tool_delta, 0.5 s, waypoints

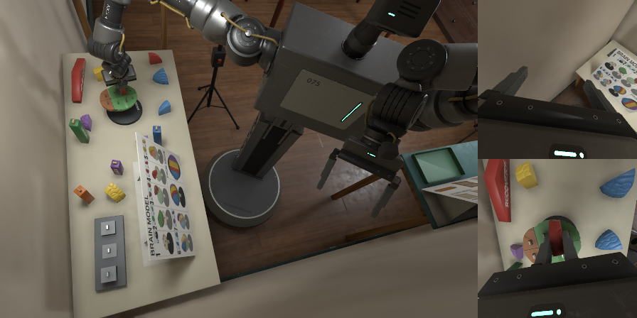R -268 997 713, -13 95 28, 91 0 42, 20. L 352 524 159, -19 71 -68, -78 32 54, 110. Base. Camera 1955, 19 90 39, 98 -21 0

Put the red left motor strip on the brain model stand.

R498500504500500500480 L500500500 B500500500
